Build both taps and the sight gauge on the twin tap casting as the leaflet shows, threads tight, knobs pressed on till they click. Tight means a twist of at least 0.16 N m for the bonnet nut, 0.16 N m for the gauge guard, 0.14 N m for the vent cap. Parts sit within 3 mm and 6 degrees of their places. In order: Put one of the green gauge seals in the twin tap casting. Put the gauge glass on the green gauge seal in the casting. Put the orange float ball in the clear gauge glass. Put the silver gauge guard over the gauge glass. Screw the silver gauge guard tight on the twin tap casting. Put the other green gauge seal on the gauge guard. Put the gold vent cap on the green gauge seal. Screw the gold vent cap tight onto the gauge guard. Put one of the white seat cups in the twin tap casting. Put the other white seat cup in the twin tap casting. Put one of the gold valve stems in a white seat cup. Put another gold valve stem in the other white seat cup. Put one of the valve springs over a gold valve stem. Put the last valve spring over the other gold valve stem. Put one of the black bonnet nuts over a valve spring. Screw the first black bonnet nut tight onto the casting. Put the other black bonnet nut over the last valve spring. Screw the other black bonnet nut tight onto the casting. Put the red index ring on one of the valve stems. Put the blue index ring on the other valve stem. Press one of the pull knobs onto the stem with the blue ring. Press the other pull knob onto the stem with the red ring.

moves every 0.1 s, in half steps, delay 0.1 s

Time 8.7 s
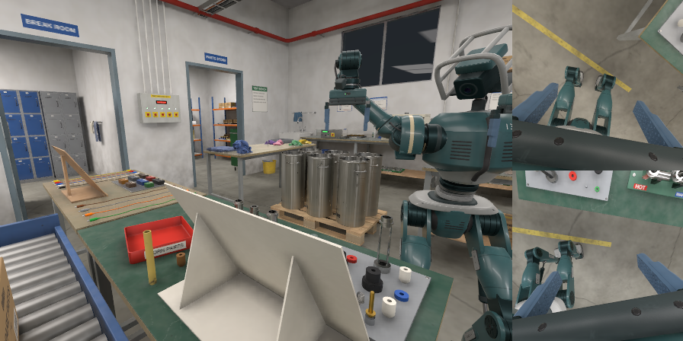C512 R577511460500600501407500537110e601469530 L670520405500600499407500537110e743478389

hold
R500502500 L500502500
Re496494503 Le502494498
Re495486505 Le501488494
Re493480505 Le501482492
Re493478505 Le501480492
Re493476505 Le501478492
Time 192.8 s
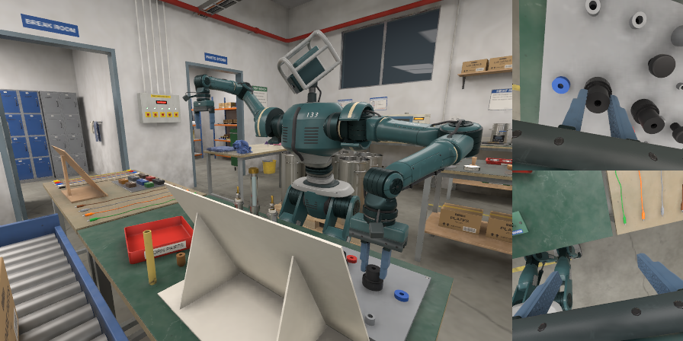C512 R439511554500600501428500569110e486461613 L570588378500600500425500566030e635515412

L488410524500470500500
L479412542500468498500
L469426560502470500500
L460446577502470500500
L454462589502470500500
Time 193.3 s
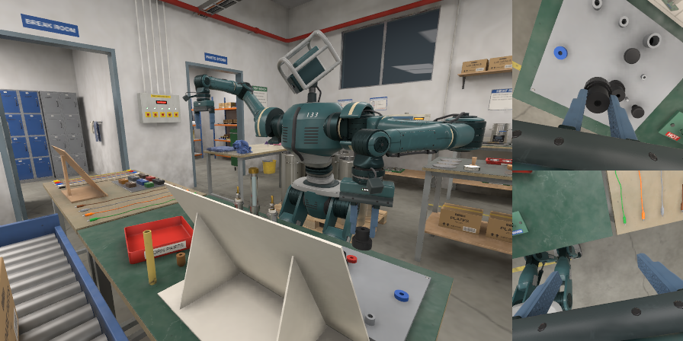C512 R439511554500600501428500569110e486461613 L564566391500600500409500541030e636511412

L451476597502470500500e471492484
L449484599502468500500e461492482
L449488599500468500500e452494479
L449488599500468500500
L449488599502468500500
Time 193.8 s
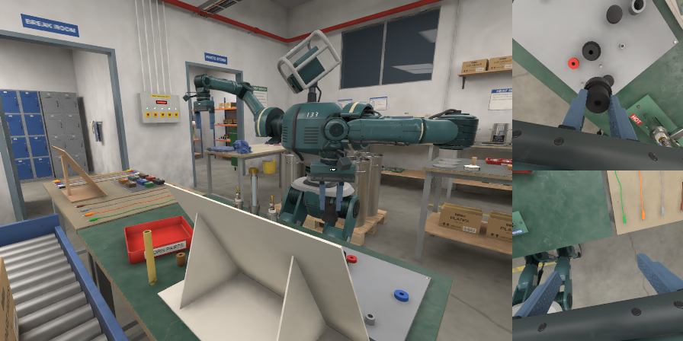C512 R439511554500600501428500569110e486461613 L552562414500600499401500517030e628509408

L449486599502468500500
L447486600502470500500
L449488599500470500500
Re500500500 L449488599500468500500e395488493
L449488599502468502500
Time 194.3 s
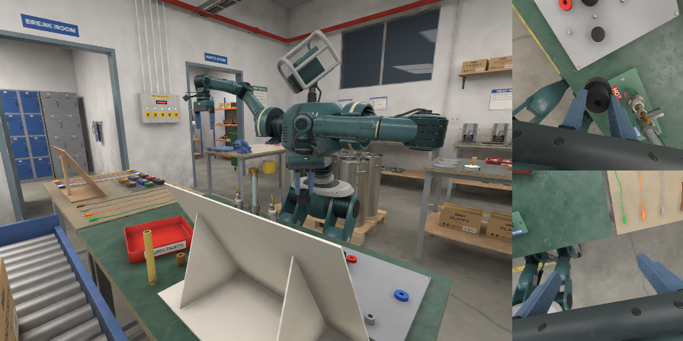C512 R439511554500600501428500569110e486461613 L537558442501600499401500486030e601508403

L448486602502468502500
L447486600502468500500
L447486596500468500500
L443486595500468500500
L436486590500470502500
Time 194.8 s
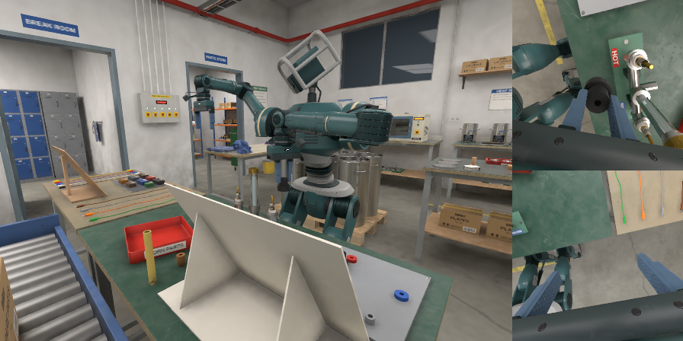C512 R439511554500600501428500569110e486461613 L523555468501600499409500459030e569505410

L427484585502470502500
L418482568502468500500
L409482551500468500500
L407484525500468502500
L413490498500470502500
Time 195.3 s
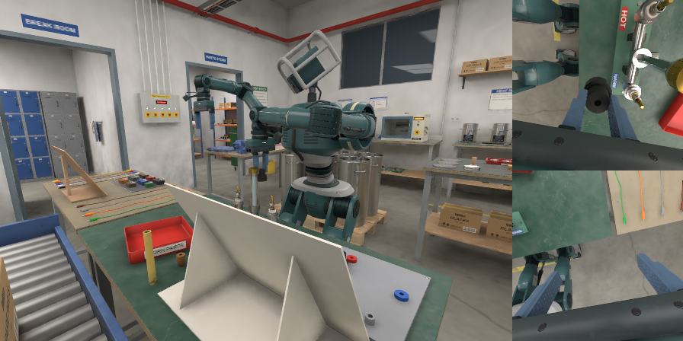C512 R439511554500600501428500569110e486461613 L504551484501600500422501437030e550502422

L417496465500470502500
L426502445500470502500
L445514446500468502500
L463528459500468502500
L482544479500468500500
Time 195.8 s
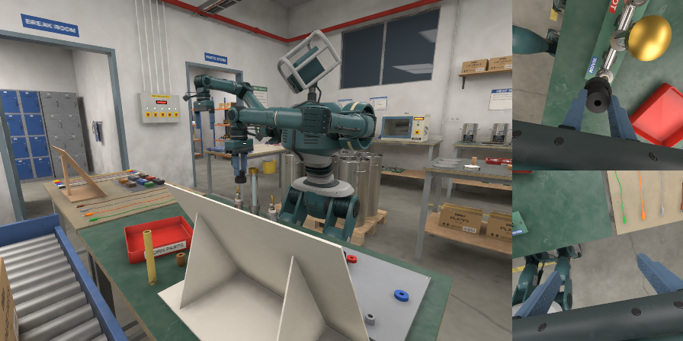C512 R439511554500600501428500569110e486461613 L486552475500600500442501418030e544502428

L494554491498470500500
L500550498498478500500
L500536500500488500500
L500518500
L500506498500498500500
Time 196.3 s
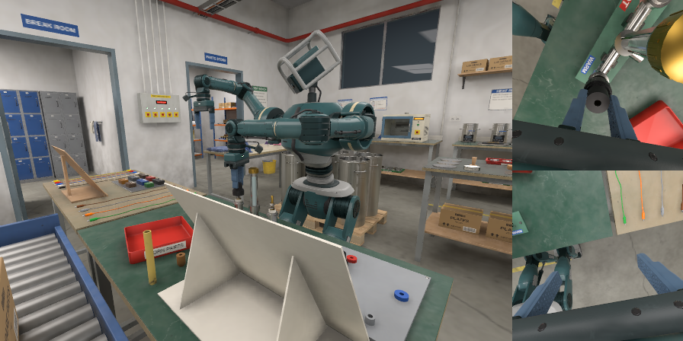C512 R439511554500600501428500569110e486461613 L484563473500600500459500409030e544507427

hold
hold
hold
L500508500
L500516500
L500520500
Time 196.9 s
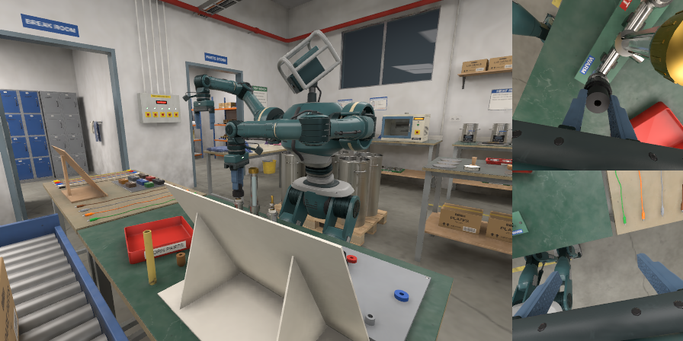C512 R439511554500600501428500569110e486461613 L484565473500600500460500409030e544508427

L500518500
L500514500
L500512500500502500500
L500510500500516500500
L500508500500532500500
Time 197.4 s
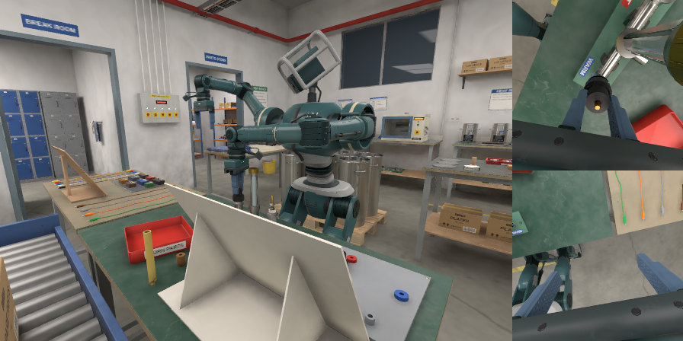C512 R439511554500600501428500569110e486461613 L484568473500600500458500409030e544510427

L500506500500538502500
L500506500500540502500
L500504500500540500500
L500504500500544500500
L500506500500568500500
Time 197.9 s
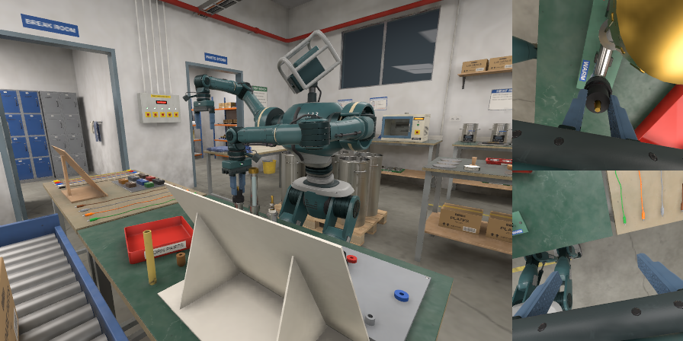C512 R439511554500600501428500569110e486461613 L484569473500600500430500429030e544510427

L500506500500592500500
L502504500500604500500
L502504500500608502500
L502504500500608502500
L502504500500608502500
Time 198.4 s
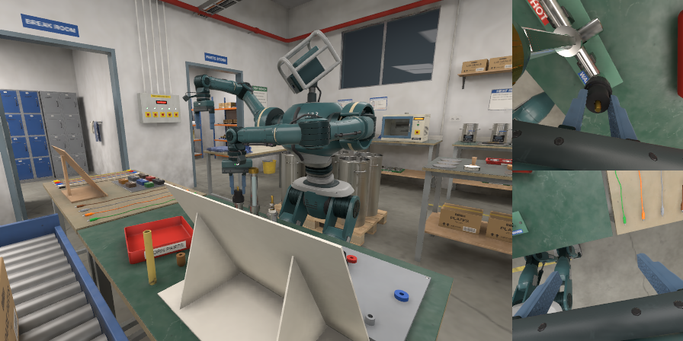C512 R439511554500600501428500569110e486461613 L485569473500600500400500505030e544510427

L502504500500610500500
L502504500500608500500
L502504498500606502500
L502504498500608502500
L502504498500608502500
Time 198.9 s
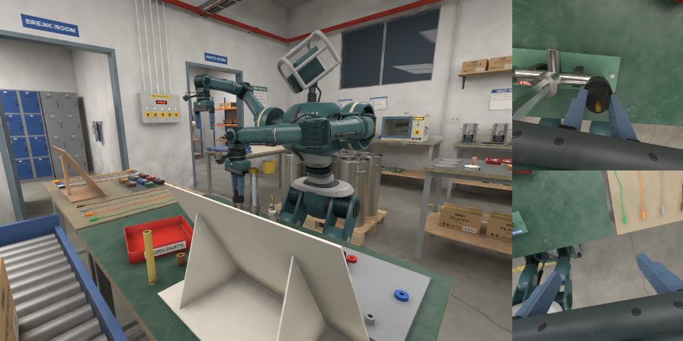C512 R439511554500600501428500569110e486461613 L485569473500600500447500585030e544510427

L500504498500610500500
L500504498500608500500
L500504498500602500500
L500504498500566500500
hold
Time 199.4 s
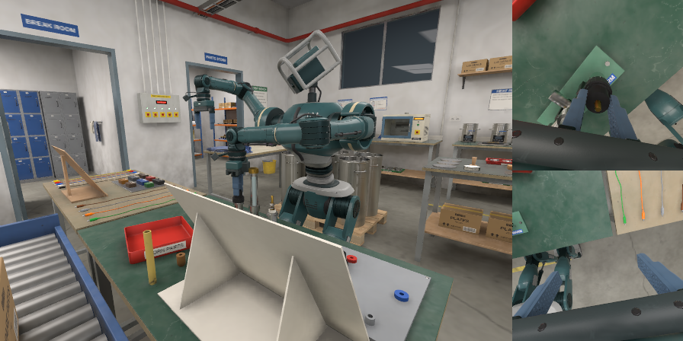C512 R439511554500600501428500569110e486461613 L485569473500600500535500594030e544510427

L500504498500504500500
hold
L500500500
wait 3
L500500500500500500510
L500500500500500500509
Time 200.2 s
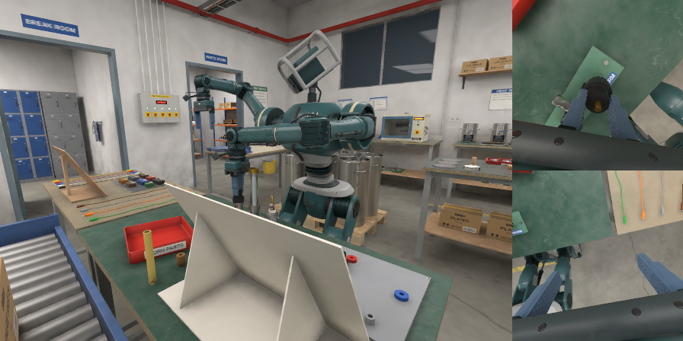C512 R439511554500600501428500569110e486461613 L485569473500600500540500592032e544510427

hold
hold
L500500500500496500500
L500502500500464500500
L500502498500422500500
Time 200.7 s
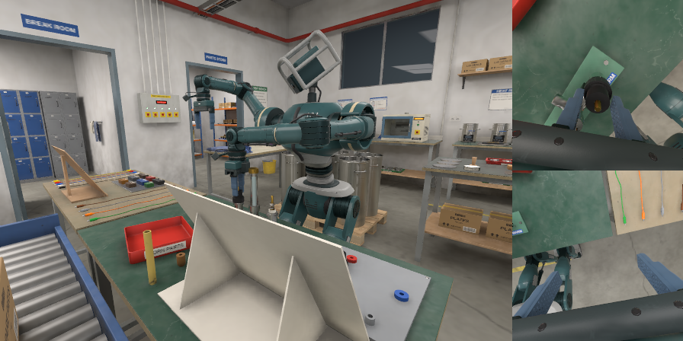C512 R439511554500600501428500569110e486461613 L485569473500600500537500593039e544510427

L500502498500396500500
L500500500500388500500
L500500502502386498500
L500500500502388498500
L500500500500388500500
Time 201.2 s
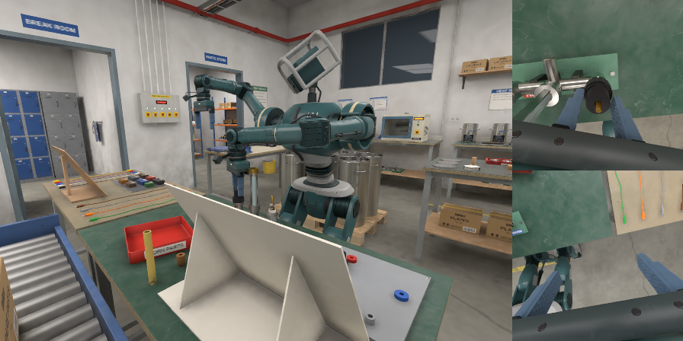C512 R439511554500600501428500569110e486461613 L485570473500600500446500584039e544510427

L500500500500388500500
L500500500500386500500
L500500500500388498500
L500498500500386498500
L500498500500386500500
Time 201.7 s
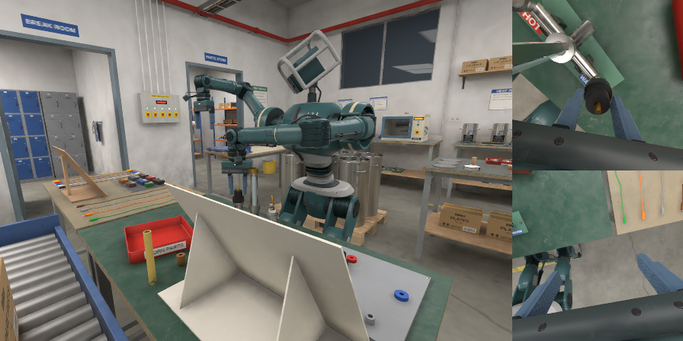C512 R439511554500600501428500569110e486461613 L485570473500600500401500489039e544510427

L500500500500388500500
L500500500500388500500
L500500502500386500500
L500500502500386500500
L500500500500386500500
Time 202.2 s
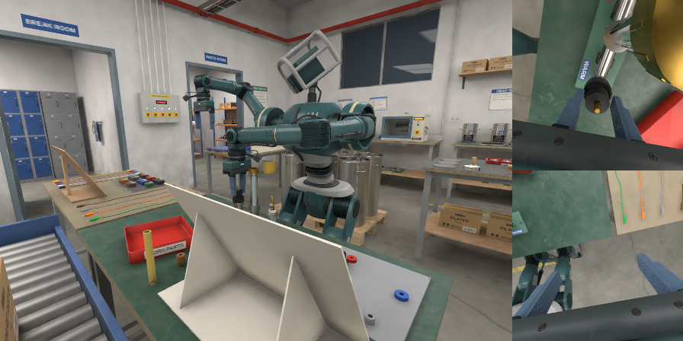C512 R439511554500600501428500569110e486461613 L485569473500600500447500415039e544511427

L500500500502386498500
L500500500502388498500
L500500500500390498500
L500498500498388500500
L500498500500388500500
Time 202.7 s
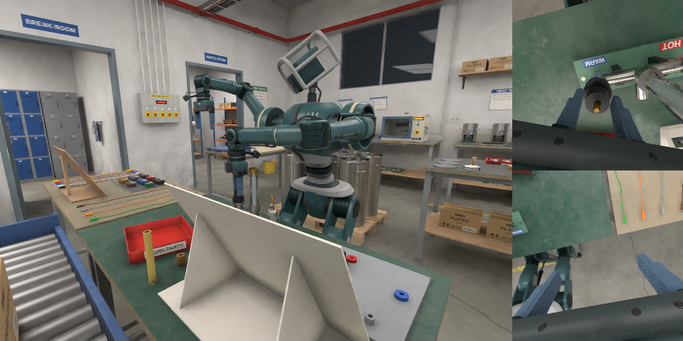C512 R439511554500600501428500569110e486461613 L485569473500600500544500410039e544511427

L500500500500386500500
L500500500500386498500
L498500500500386498500
L498500500500388498500
L500500500500388500500
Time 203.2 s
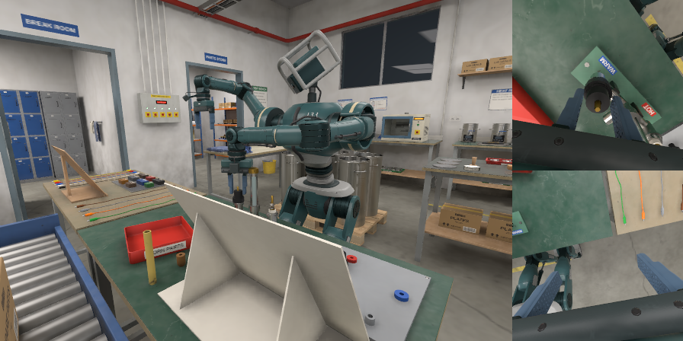C512 R439511554500600501428500569110e486461613 L484569473500600500600500491039e544511427

L500498500500392500500
L500500500500424500500
L500500500500466500500
hold
L500500500500500500481
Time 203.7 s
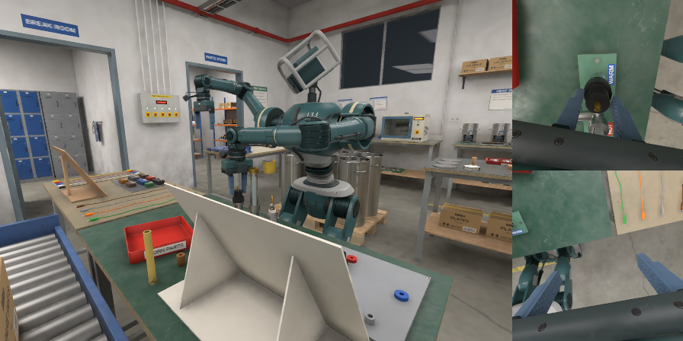C512 R439511554500600501428500569110e486461613 L484569473500600500585500553039e544512427

hold
L500500500
hold
L500500500500504500500
L500500500500538500500
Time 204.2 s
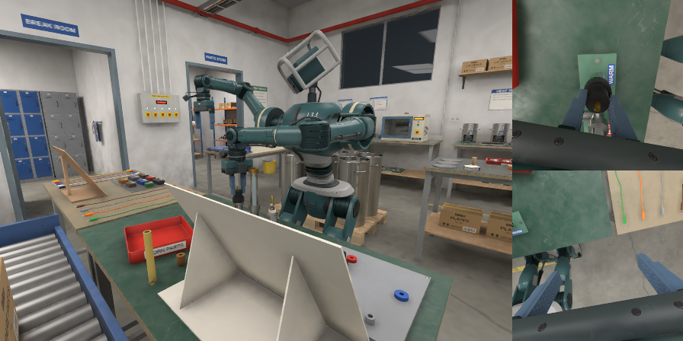C512 R439511554500600501428500569110e486461613 L484569473500600500585500552031e544512427

L500500500500580500500
L500500500500606500500
L500500500500612500500
L500500500500614500500
L500500500500612502500
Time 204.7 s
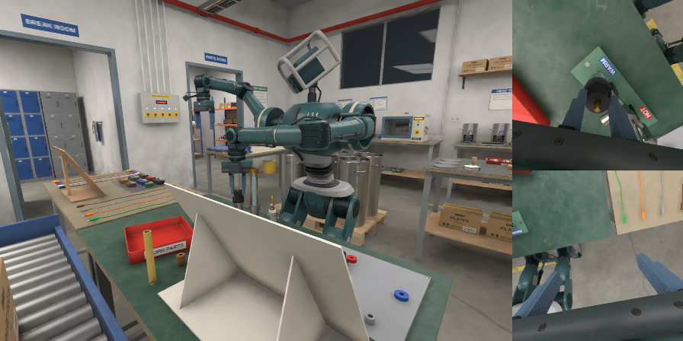C512 R439511554500600501428500569110e486461613 L485569473500600500597500478031e544512427

L500500500500612502500
L498500500500614502500
L498500500500614502500
L498500500500614502500
L498500500500614502500
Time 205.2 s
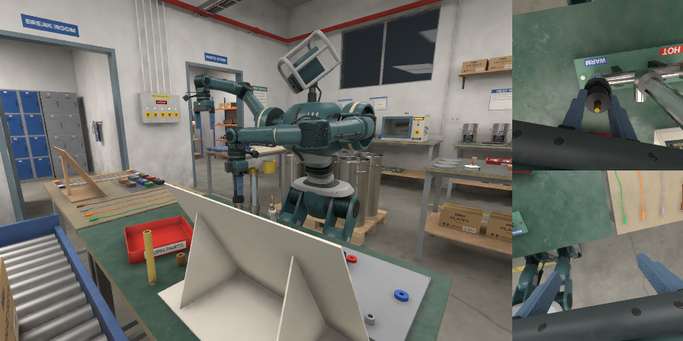C512 R439511554500600501428500569110e486461613 L485569473501600499533499406031e544511428

L498500500502614502500
L498500500502614502500
L498500500502612502500
L498500500502612502500
L498500500502614502500
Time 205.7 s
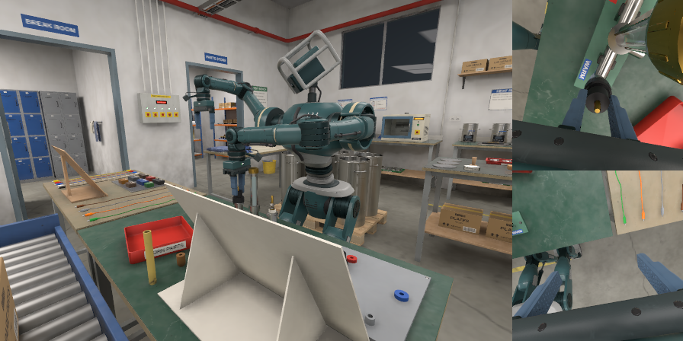C512 R439511554500600501428500569110e486461613 L485569473501600499437500423031e544510428

L498500500502614502500
L498500500502612502500
L498500502502612502500
L500500502500614502500
L500500502500612502500
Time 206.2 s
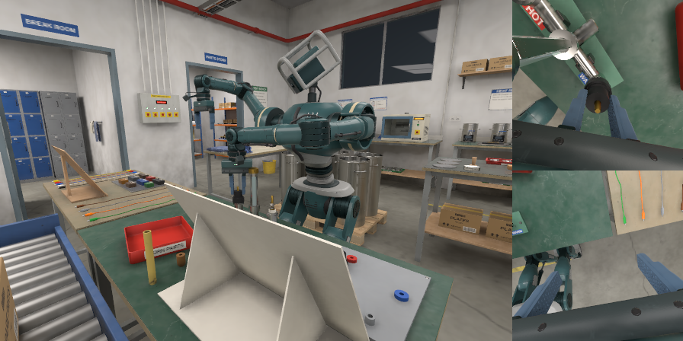C512 R439511554500600501428500569110e486461613 L484569473500600500401500513031e544510427

L500500502500614502500
L500500502500614502500
L500500500500614502500
L500500500502612502500
L500500500502612502500
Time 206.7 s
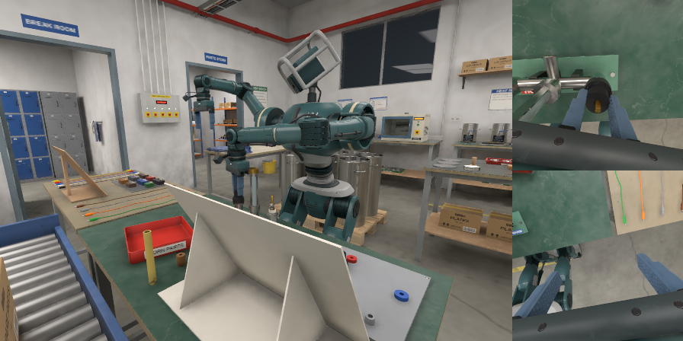C512 R439511554500600501428500569110e486461613 L484569473500600499468501595031e544510428

L500500500502614502500
L500500500502612502500
L500500500502578500500
L500500500500534500500
hold
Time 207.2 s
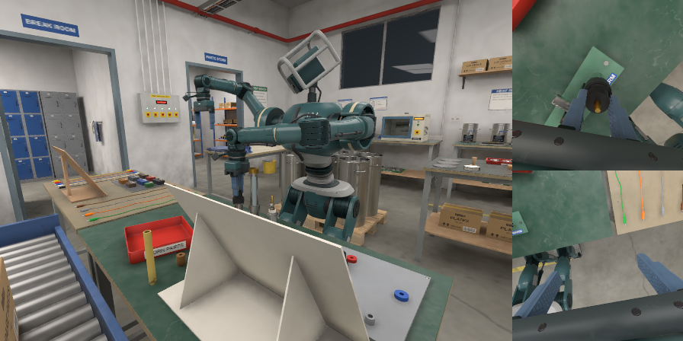C512 R439511554500600501428500569110e486461613 L484570473500600500542500591031e544510428

hold
L500500500500500500510
L500500500500500500508
hold
hold
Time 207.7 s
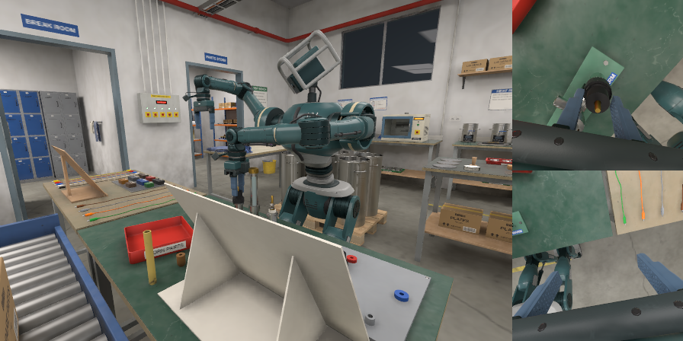C512 R439511554500600501428500569110e486461613 L484570473500600500542500591039e544510428

L500500500500482500500
L500498500502440500500
L500498500502404500500
L500500500500390498500
L500500500500388498500
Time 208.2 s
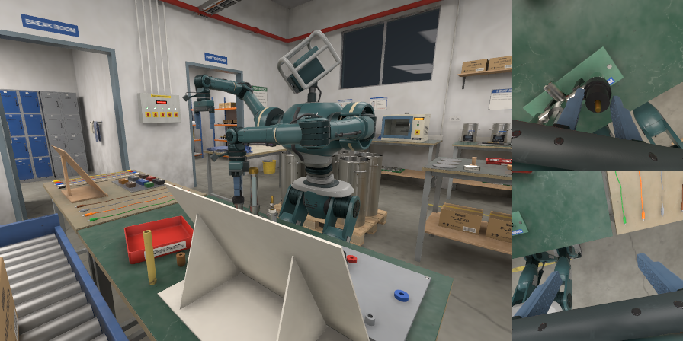C512 R439511554500600501428500569110e486461613 L484569473500600500496500600039e544510427

L500500500500386500500
L500500500500386500500
L500500500500388500500
L500500500500388498500
L500500500500388498500
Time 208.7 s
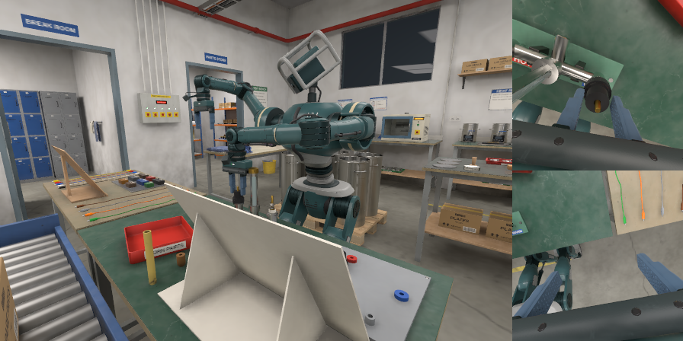C512 R439511554500600501428500569110e486461613 L484569473500600500409500541039e544510427

L500500500500384500500
L500500500500386500500
L500500500500386500500
L500500500500386500500
L500500500500388500500
